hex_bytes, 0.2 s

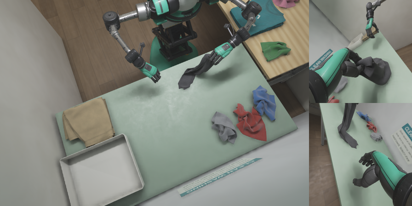R -39 1085 513, 0 100 1, 93 0 -37, 60, tips 15 9 124, 21 84 126, 4 84 125, -12 85 122, -27 87 109. L 332 1031 588, -35 91 -23, 75 42 51, 0, tips 17 -48 120, 21 -63 126, 4 -60 125, -12 -54 122, -27 -56 109. Base. Camera 1206, -2 96 29, 100 2 0

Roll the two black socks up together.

8008008008008008005FF8008008008008008008008008008008008008008008007DE90984D7D77FE7F9FFF800800800800800800800800800800800800800800800800800800
